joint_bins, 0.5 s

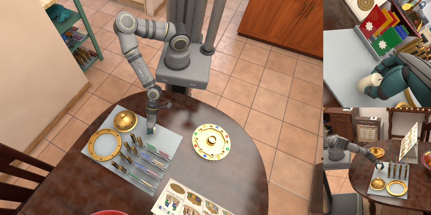R joints 72 62 58 132 -141 38 95, 441 -54 54, 0 0 -100, 100 -7 0, 24, tips 13 18 104, 18 55 105, 3 55 105. Torso joints 580. Base. Camera 776 93 918, -48 -13 -87, -22 97 -2

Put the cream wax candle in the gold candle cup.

115 116 147 140 151 144 136 27 127 127 128 128 127 128 129 127 128 128 128 128 128
